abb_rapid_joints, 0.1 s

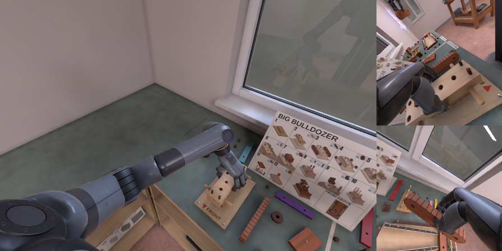R joints -32 43 48 138 44 -93 36, 321 -555 344, 0 -1 -100, 76 -65 1, 13, tips 16 32 123, 25 61 124, 6 61 125, -14 61 121. L joints 35 22 -34 81 72 -85 -69, 530 40 92, -2 1 -100, 31 95 0, 52, tips 17 -12 123, 27 -81 125, 6 -81 125, -16 -81 121. Torso joints 766. Base. Head 24 42. Camera 127 33 727, 68 30 -67, 41 -91 0
T_ROB_R: MoveAbsJ [-31.6,43.5,48.2,138.2,44.2,-93.0,35.5], vmax, fine, tool0;
T_ROB_R: g_MoveTo 13.1;
T_ROB_R: Set_thumb [16.3,31.8,123.3];
T_ROB_R: Set_index [24.8,61.5,124.4];
T_ROB_R: Set_middle [5.6,61.4,124.5];
T_ROB_R: Set_ring [-13.8,60.7,120.9];
T_ROB_L: MoveAbsJ [34.9,21.5,-34.5,81.1,72.4,-85.1,-68.6], vmax, fine, tool0;
T_ROB_L: g_MoveTo 51.9;
T_ROB_L: Set_thumb [17.1,-12.3,123.5];
T_ROB_L: Set_index [26.6,-80.5,124.7];
T_ROB_L: Set_middle [5.6,-80.8,124.6];
T_ROB_L: Set_ring [-15.6,-80.8,120.8];
Set_torso [765.7];
Set_base [0.0,0.0,0.0];
Set_head [23.9,41.9];

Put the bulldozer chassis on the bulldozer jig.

T_ROB_R: MoveAbsJ [-31.7,43.4,48.3,138.3,44.3,-93.0,35.4], vmax, fine, tool0;
T_ROB_R: g_MoveTo 0.1;
T_ROB_R: Set_thumb [18.5,60.3,112.1];
T_ROB_R: Set_index [23.9,44.0,117.6];
T_ROB_R: Set_middle [5.6,53.6,121.4];
T_ROB_R: Set_ring [-13.8,55.2,118.8];
T_ROB_L: MoveAbsJ [34.5,21.6,-34.5,81.5,72.3,-84.9,-68.7], vmax, fine, tool0;
T_ROB_L: g_MoveTo 37.4;
T_ROB_L: Set_thumb [20.0,-45.5,115.6];
T_ROB_L: Set_index [25.6,-61.6,121.7];
T_ROB_L: Set_middle [5.6,-70.0,122.5];
T_ROB_L: Set_ring [-15.6,-76.5,120.1];
